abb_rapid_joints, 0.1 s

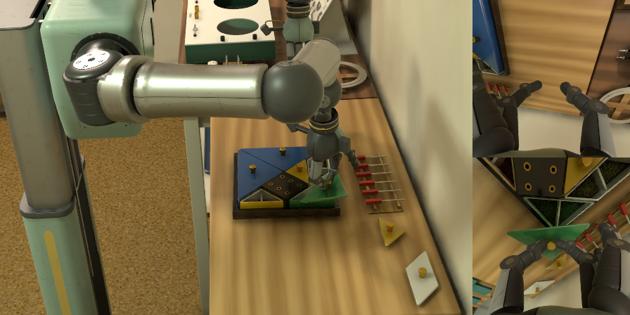R joints 99 27 -107 109 -69 0 120, 496 -74 102, 7 10 -99, 62 77 12, 9, tips 0 -15 144, 23 80 144, 0 12 146, -23 82 144. L joints 113 66 -115 109 -77 14 41, 475 348 154, -1 -16 -99, 3 99 -16, 29, tips 0 24 145, 23 -103 129, 0 -23 146, -23 -97 134. Torso joints 773. Camera 306 -1386 1036, 0 84 -55, 100 -3 -4
T_ROB_R: MoveAbsJ [99.5,27.0,-107.2,108.7,-69.0,0.4,120.0], vmax, fine, tool0;
T_ROB_R: g_MoveTo 9.0;
T_ROB_R: Set_thumb [0.0,-14.5,144.2];
T_ROB_R: Set_index [23.0,79.9,144.1];
T_ROB_R: Set_middle [0.0,12.2,145.8];
T_ROB_R: Set_ring [-23.0,81.7,143.9];
T_ROB_L: MoveAbsJ [112.7,66.3,-114.6,109.4,-77.4,14.2,40.8], vmax, fine, tool0;
T_ROB_L: g_MoveTo 29.3;
T_ROB_L: Set_thumb [0.0,24.1,144.6];
T_ROB_L: Set_index [23.0,-102.7,129.0];
T_ROB_L: Set_middle [0.0,-22.9,146.3];
T_ROB_L: Set_ring [-23.0,-97.4,133.7];
Set_torso [773.3];

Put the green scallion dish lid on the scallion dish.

T_ROB_R: MoveAbsJ [97.1,21.4,-105.7,107.5,-69.7,-2.2,131.3], vmax, fine, tool0;
T_ROB_R: g_MoveTo 0.0;
T_ROB_R: Set_thumb [0.0,5.0,134.4];
T_ROB_R: Set_index [23.0,77.7,144.8];
T_ROB_R: Set_middle [0.0,-16.6,129.9];
T_ROB_R: Set_ring [-23.0,80.5,144.5];
T_ROB_L: MoveAbsJ [112.6,66.2,-114.6,109.5,-77.4,14.2,40.9], vmax, fine, tool0;
T_ROB_L: g_MoveTo 29.5;
T_ROB_L: Set_thumb [0.0,24.3,144.5];
T_ROB_L: Set_index [23.0,-102.2,129.7];
T_ROB_L: Set_middle [0.0,-22.5,146.3];
T_ROB_L: Set_ring [-23.0,-101.3,129.7];
